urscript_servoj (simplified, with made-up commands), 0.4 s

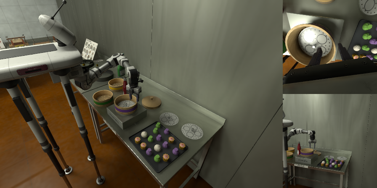R joints -17 105 81 119 72 90 51, 531 -294 198, 0 0 -100, 43 -90 0, 53. Torso joints 683. Base. Camera 62 -1104 872, 46 69 -56, 83 -56 -1
servoj([-0.2882, 1.8386, 1.4194, 2.0686, 1.2621, 1.5707, 0.8934])
rq_move(133)
set_torso([0.683])
set_base([0.000, 0.000, 0.0000])

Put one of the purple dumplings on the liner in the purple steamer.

servoj([-0.0527, 1.8009, 1.5352, 1.7266, 1.3403, 1.5680, 1.0362])
